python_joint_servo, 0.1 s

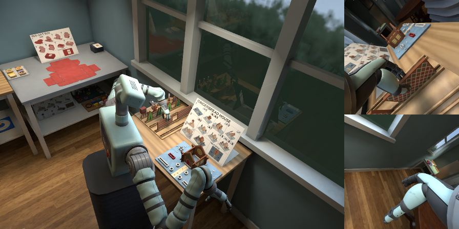R joints 0 61 45 130 155 163 152, 307 -516 278, 0 0 -100, 70 -71 0, 81, tips 13 -10 103, 18 89 104, 3 90 105. L joints 34 81 -43 104 129 -62 -41, 415 313 92, 0 0 -100, -28 96 0, 21, tips 13 -22 105, 18 -57 105, 3 -56 105. Torso joints 294. Base. Camera -182 -951 1297, 35 68 -64, 91 -42 5
right.servo_j([0.004, 1.066, 0.785, 2.262, 2.704, 2.852, 2.655])
right.gripper.move(0.081)
right.move_thumb(0.013, -0.010, 0.103)
right.move_index(0.018, 0.089, 0.104)
right.move_middle(0.003, 0.090, 0.105)
left.servo_j([0.591, 1.413, -0.746, 1.813, 2.253, -1.090, -0.722])
left.gripper.move(0.021)
left.move_thumb(0.013, -0.022, 0.105)
left.move_index(0.018, -0.057, 0.105)
left.move_middle(0.003, -0.056, 0.105)
torso.move(0.294)
base.move(0.000, 0.000, 0.000)

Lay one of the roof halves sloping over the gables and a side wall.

right.servo_j([0.003, 1.066, 0.787, 2.262, 2.704, 2.852, 2.654])
left.servo_j([0.582, 1.402, -0.749, 1.807, 2.238, -1.079, -0.730])
left.gripper.move(0.022)
left.move_index(0.018, -0.057, 0.106)
left.move_middle(0.003, -0.057, 0.105)
